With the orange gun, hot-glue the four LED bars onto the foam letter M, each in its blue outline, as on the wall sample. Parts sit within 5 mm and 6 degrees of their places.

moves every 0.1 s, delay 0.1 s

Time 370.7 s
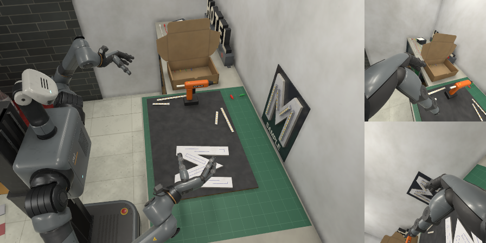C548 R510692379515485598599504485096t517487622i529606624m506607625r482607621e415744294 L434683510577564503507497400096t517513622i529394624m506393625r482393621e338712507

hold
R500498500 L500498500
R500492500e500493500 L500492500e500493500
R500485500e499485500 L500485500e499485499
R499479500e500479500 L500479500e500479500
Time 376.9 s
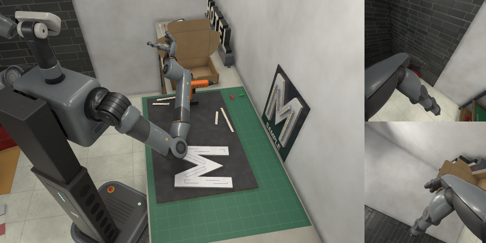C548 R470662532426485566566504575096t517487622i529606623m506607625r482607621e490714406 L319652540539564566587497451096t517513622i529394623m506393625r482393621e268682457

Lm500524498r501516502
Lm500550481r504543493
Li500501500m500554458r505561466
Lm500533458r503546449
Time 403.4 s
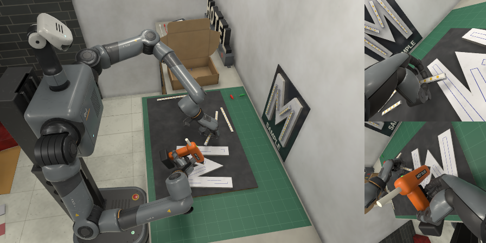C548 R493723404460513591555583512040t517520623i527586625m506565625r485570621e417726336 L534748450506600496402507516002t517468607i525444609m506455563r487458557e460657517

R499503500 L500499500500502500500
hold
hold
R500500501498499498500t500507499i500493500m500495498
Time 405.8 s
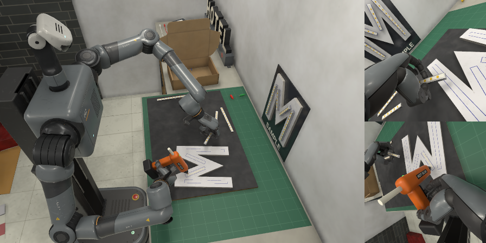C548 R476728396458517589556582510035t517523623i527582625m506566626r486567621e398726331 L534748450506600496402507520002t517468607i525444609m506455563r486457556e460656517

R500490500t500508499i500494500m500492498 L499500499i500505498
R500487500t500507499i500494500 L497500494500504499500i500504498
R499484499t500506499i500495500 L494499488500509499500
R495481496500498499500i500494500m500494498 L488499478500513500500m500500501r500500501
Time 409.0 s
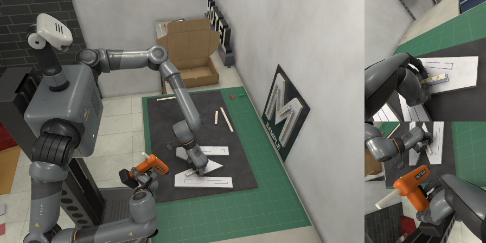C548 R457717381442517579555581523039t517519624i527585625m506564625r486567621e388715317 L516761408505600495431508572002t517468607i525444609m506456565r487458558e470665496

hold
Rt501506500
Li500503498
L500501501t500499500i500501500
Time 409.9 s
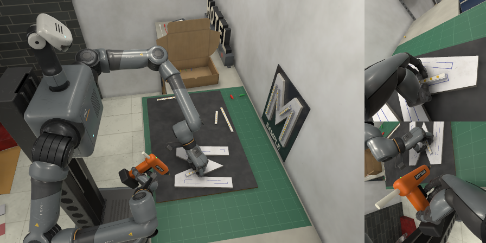C548 R457717381442517579555581523039t517519624i527585625m506564625r486567621e388715317 L516761408505600495431508572005t517470606i525442610m506456565r487458558e470665496

Lt500508502i501491499m500501505r500501505
Li501494499m500500506r500502506
L499500500t500505501i500498500m500500506r500501505
L499499500t501504501m500500505r500500504
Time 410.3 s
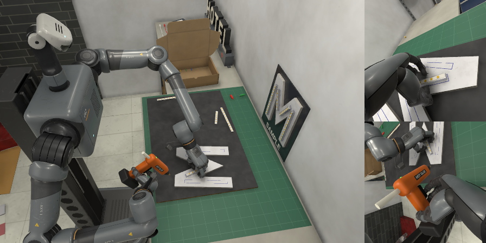C548 R456717381442517579555581523039t517519624i527585625m506564625r486567621e388715317 L516761408505600495431508572015t517477607i526434609m506456571r487460563e470665496

L500495502m500500503
L503487506500499500500t501501501
L507481513500496500500t500497500
L513480524500490500500t500494499
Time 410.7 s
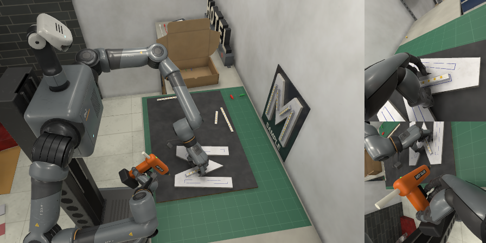C548 R457717381442517579554581523039t517519624i527585625m506564625r486567621e388715317 L517759409505600495430507571018t518480608i526434609m506456574r487459566e470663497

L518482534500484500500
L520486539500482500500
L521490542500481500500
L522493542500482500500
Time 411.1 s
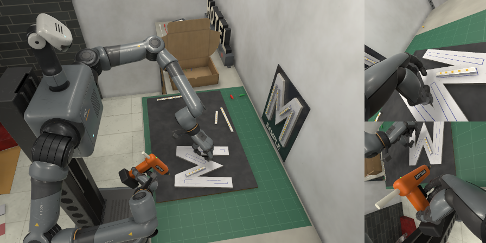C548 R457717381442517579555581523039t517519624i527585625m506564625r486567621e388715317 L524751422506600496417508556013t518474607i526434609m506456574r487459566e467659506

L522495542500482500500
L523497543500481500500
L522499542500482500500
L522499543500482500500
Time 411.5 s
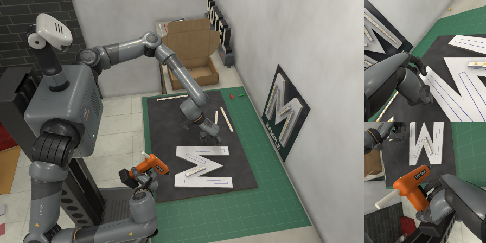C548 R457717381442517579555581523039t517519624i527585625m506564625r486567621e388715317 L534749441507600497405508530012t518474607i526434609m506456574r487459566e463658513

L522500542500481500500
L523501543500481500500
L522502541500482500500
L522503541500482500500
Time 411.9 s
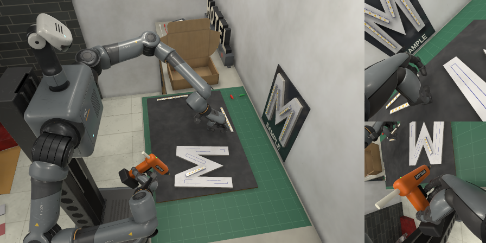C548 R457717381442517579555581523039t517519624i527585625m506564625r486567621e388715317 L545749462507600498400507499012t518474607i526434609m506456574r487459566e461659516

L522504540500482500500
L521506540500481500500
L520507538500482500500
L519508536501482500500
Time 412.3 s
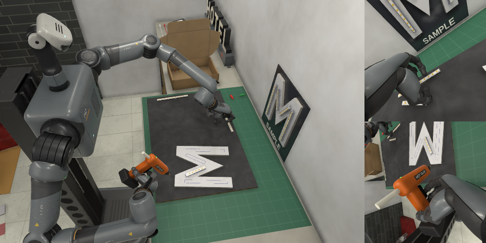C548 R457717381442517579555581523039t517519624i527585625m506564625r486567621e388715317 L554751477507600499404507475012t518474607i526434609m506456574r487459566e461662516

L517510532501483499500
L512513524500487499500
L508512515500491500500
L504507507
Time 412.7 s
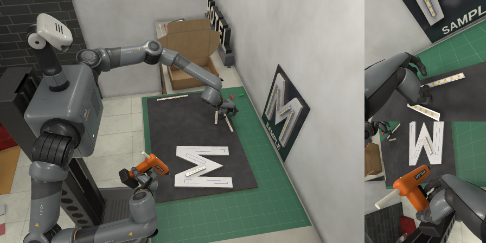C548 R457717381442517579555581523039t517519624i527585625m506564625r486567621e388715317 L561756492507600501413507451012t518474607i526434609m506456574r487459566e463667511

hold
hold
hold
hold
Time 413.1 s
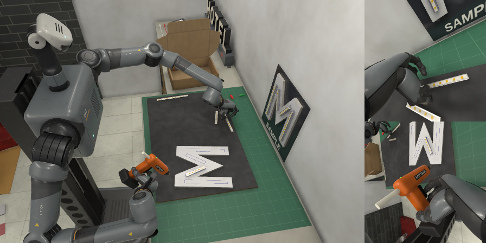C548 R457717381442517579555581523039t517519624i527585625m506564625r486567621e388715317 L562757493507600501414506449012t518474607i526434609m506456574r487459566e464669509

L498506502
L496513504i500503500
L496517504t499498500i499505500
L498515502t499497500i499505500
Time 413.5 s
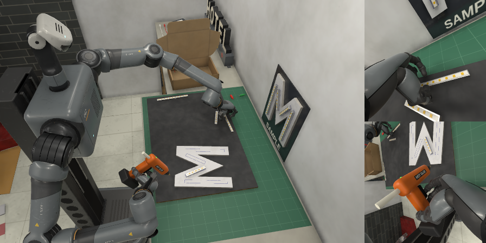C548 R457717381442517579555581523039t517519624i527585625m506564625r486567621e388715317 L561760494507600502414507449011t518474607i526435609m506456574r487459566e464670509

L499510501t500496500i500505500
Li499505500
Lt501497501i500505500
Lt500497501i499505500
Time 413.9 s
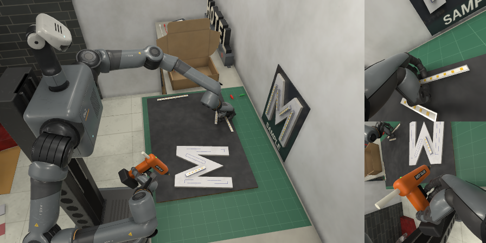C548 R456717381442517579555581523039t517519624i527585625m506564625r486567621e388715317 L560763494507600501414507449005t517470607i525442609m506456574r487459566e464672508

Lt500497500i499506499
Lt501500499i500502498
Lt501497498i500503497m500500498r500500498
R502497504 L500497500t501494498i499505496m500500497r500500497
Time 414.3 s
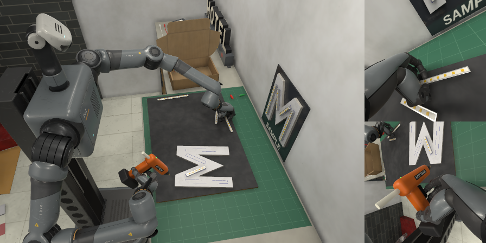C548 R456717381442517579555581523039t517519624i527585625m506564625r486567621e388715317 L561763494507600501414507449003t517470607i525445609m506456574r487459566e464672508

R506493512 L499486498500499499500m500500497
R511490523501499499500 L497474494500495499500t501493498i499507497m500500497r500500497
R516492534 L493468489500488500500t501493498m500500497r500500497
R521495542500499499500 L492467484500483501500m500500497
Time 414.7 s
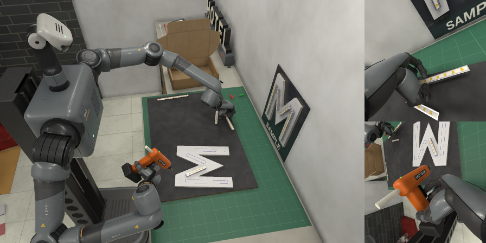C548 R460714388441517579555580524039t517519624i527585625m506564625r486567621e393716318 L560756493508600502417507445002t517469607i525445609m506456570r487459562e464668510

R523498545500499499500e541511515 L491473481500481501500m500500497r500500497
R522502544500499499500e538511519 L491479481501481501500
R522505545500499498500e536509521 L491483481501481500500m500500497r500499497
R521509544500499498500e533508522 L491485482500481500500
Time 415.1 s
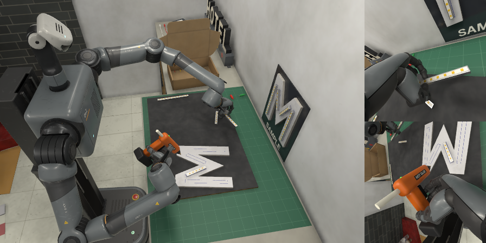C548 R469715407439517577555580525039t517519624i527585625m506564625r486567621e410721323 L556745485507600504435507424002t517469607i525445609m506456567r487459559e466662507

R520515542e528507523 L492487483500481501500
R516520534500500499500e519506520 L494490487500483501500m500499498r500499499
R510522521e507504513 L496494491500486500500
R505518510500500499500e500503507 L497497495501491500500
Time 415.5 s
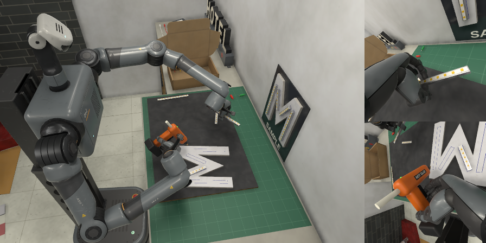C548 R477722423438518576555579526039t517519624i527585625m506564625r486567621e422724333 L553741479505600505458507410002t517469607i525445609m506456564r487458557e469661499

R501509503
R499502500 L499499499500499500500
R499500500500501499500
hold
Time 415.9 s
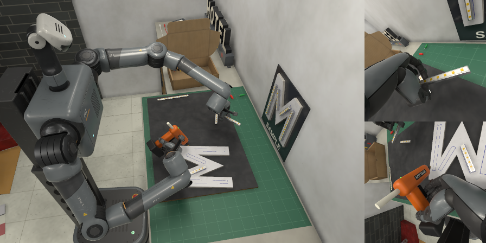C548 R478726424438518576556579526039t517519624i527585625m506564625r486567621e422724334 L552740478505600506463507407002t517469607i525445609m506455563r486458557e470661496

hold
R501502498501500502500t500509498i500493500
R503506497502500503500t500518496i500489499m500492497
R503509498502500503500t502527493i499483499m500489496
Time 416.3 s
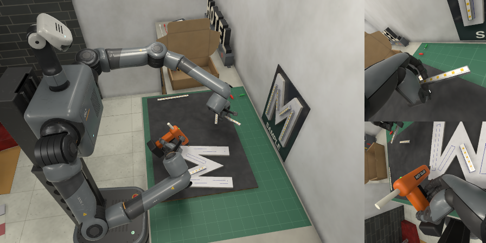C548 R478726424438518577555579526039t517519624i527585625m506564625r486567621e422724334 L552740478505600505463507407002t517469607i525445609m506455563r486458557e470661496

R504511498i499483498m500488495
R509507499t502525493i499485498m500487494
R517502500i499487498m500485494
R521499500i500488499
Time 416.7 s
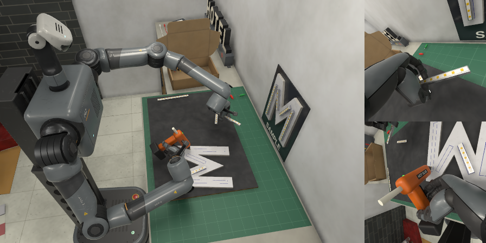C548 R481730423438515577553581527034t517523623i527581625m506566626r486567621e423725335 L552740478505600506463507407002t517469607i525445609m506455563r486458557e470661496

R521499499
R520499499
R520498500
R520498500e515497509
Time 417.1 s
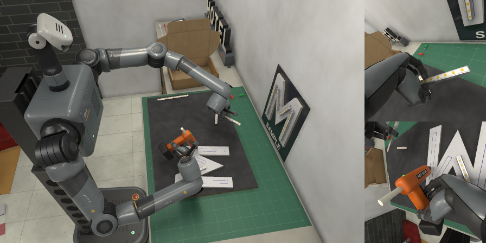C548 R490730423438514577553580528034t517523623i527582625m506566626r486567621e430723337 L552740478505600506463507407002t517469607i525445609m506455563r486458557e470661496

R520499499
R521499500
R521499500
R520499499
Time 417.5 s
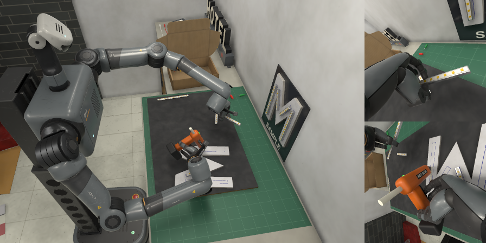C548 R501730423438515577553580528034t517523623i527582625m506566626r486567621e437721341 L552740478505600506463507407002t517469607i525445609m506455563r486458557e470661497

R520499499
R520498500
R520498500
R520499500
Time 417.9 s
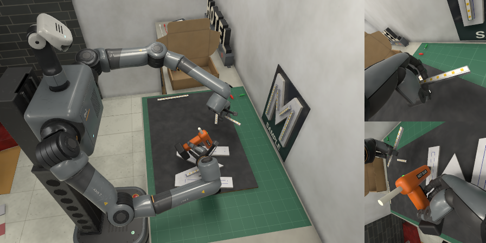C548 R510730423438515577553580527034t517523623i527582625m506566626r486567621e445717343 L552740478505600506463507407002t517469607i525445609m506455563r486458557e470661497

R520499499
R520499499
R519498500
R511499500
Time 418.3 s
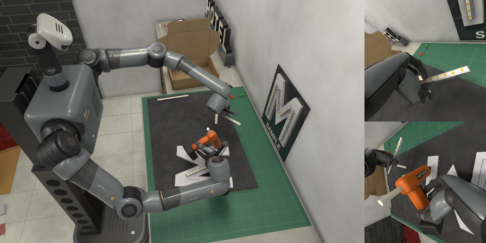C548 R518730422438514577553580528034t517523623i527582625m506566626r486567621e452712347 L552740478505600506463507407002t517469607i525445609m506455563r486458557e470661496

hold
R499499500
hold
Rt501520495i500489499m500488496
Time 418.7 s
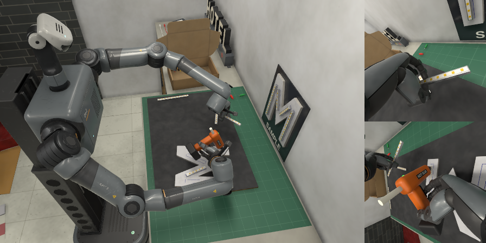C548 R521730423438515577553580527034t517523623i527582625m506566626r486567621e454711348 L552740478505600505463507407002t517469607i525445609m506455563r486458557e470661496

R500497500t500515496i500492499m500490496 Lt502494498
R500495500t500511497i500494499m500491496 Li500506497
R499492500t500508498i501494499 Lt501495498
R499490499t500507499i501494500m500492497 Li500505497
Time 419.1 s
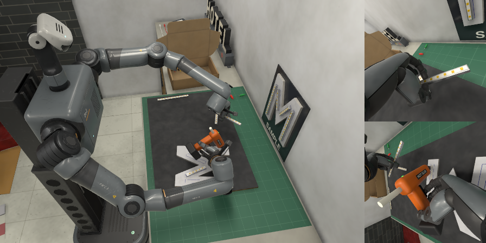C548 R521729423438515577553580527037t517521623i527584624m506566626r486567621e454711348 L552740478505600505463507407002t517469607i525445609m506455563r486458557e470661496

R500486499t500507499i501495500
R499484498t500507499i501495500m500493498e500500500 L499500499500499500500
R491482492t500507499i501495500m500494498 L496500495500495500500
R481483483t500506499i501495500 L491501488500491500500t501496499m500500501
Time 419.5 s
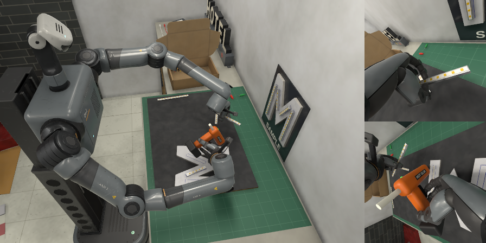C548 R521724422438515577553580527038t516520623i527585625m506565625r486567621e455710347 L552740477505600506464507407002t517469607i525445609m506455563r486458557e470662496

R471489471500501501500i500495500 L485502477500486500500r500500501
R465498464500502501500i500495500m500493497 L479504468501483500500
R463504462499502501500t501506499i500495500 L476506463501483500500
R463506463499502501500i500495500e460511474 L475508462500483500500
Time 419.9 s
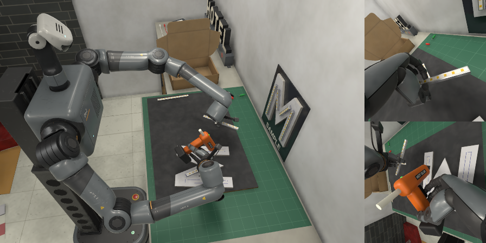C548 R508721409440515578553581525039t516519623i527585625m506565625r486567621e444715337 L545742467504600507486507401003t517469608i525445609m506455564r486458557e472664489

R462508465i500495500m500494498 L474511461500482500500
R464509466499501501500i500495500 L473513461500482500500
R470509471499501501500i500495500 L473515460500482500500
R479506479i500495500 L475518463500484500500
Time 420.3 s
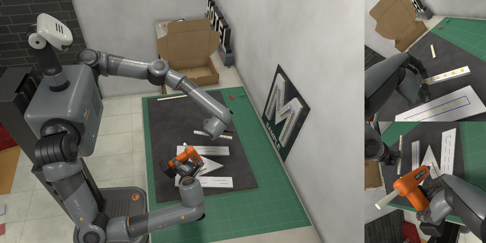C548 R492724394442516580552583521039t517519623i527585625m506564625r486567621e426718326 L534747450502600507512507401003t517469608i525445609m506455564r486458558e472670476

R489503489 L482520472500488501500
R497501497 L489519484500493501500i500504498
R500500501500500500500 L495512494m500500501
hold
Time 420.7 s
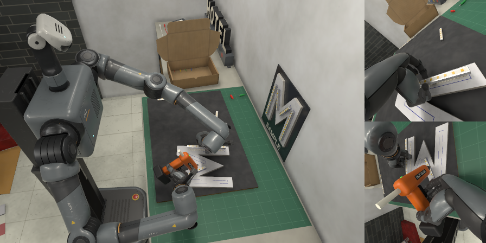C548 R488726390442516580552583522039t517519623i527585625m506564625r486567621e419718322 L526756439500600508528507404003t517469608i525445609m506455564r486458558e470677462

hold
hold
hold
hold
hold
